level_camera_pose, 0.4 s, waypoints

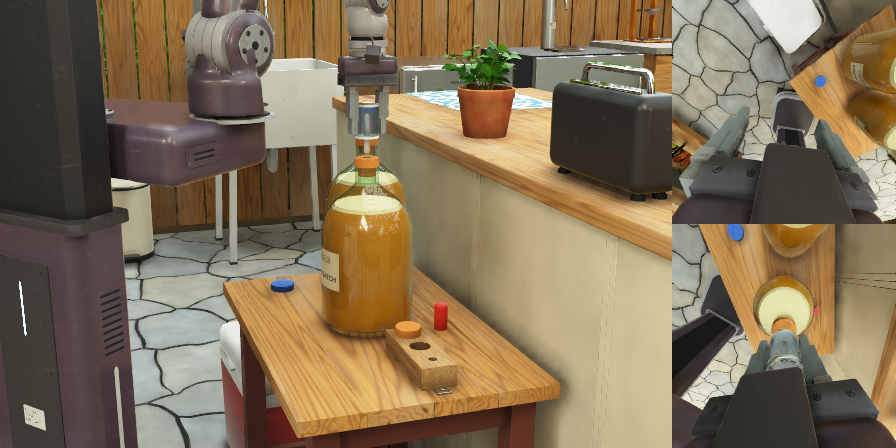R 52 244 1559, 0 100 -1, 97 1 26, 41. L -254 227 1841, 0 100 0, 85 0 -53, 94. Base. Camera 615, 0 26 97, 100 1 0
R513561640500600499597501526041 L436557710500600500585500447094 B500500500

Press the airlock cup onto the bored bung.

R513568640500600499597500526031
